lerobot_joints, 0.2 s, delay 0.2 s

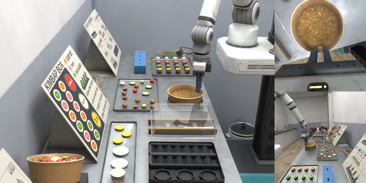R joints -57 37 113 1 29 69, 331 427 79, 0 0 -100, -24 -97 0, 16. Torso joints 539. Base. Camera 558 1808 664, 2 -92 -40, -100 -2 0
{"j1.pos": -56.5, "j2.pos": 37.0, "j3.pos": 112.6, "j4.pos": 1.0, "j5.pos": 29.4, "j6.pos": 69.5, "grip.pos": 15, "t1.pos": 539.2, "forward.pos": 0.0, "left.pos": 0.0, "turn_left.pos": 0.0}

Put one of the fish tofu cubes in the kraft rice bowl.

{"j1.pos": -56.6, "j2.pos": 39.6, "j3.pos": 112.2, "j4.pos": 1.1, "j5.pos": 27.2, "j6.pos": 69.5, "grip.pos": 12, "t1.pos": 539.1, "forward.pos": 0.0, "left.pos": 0.0, "turn_left.pos": 0.0}
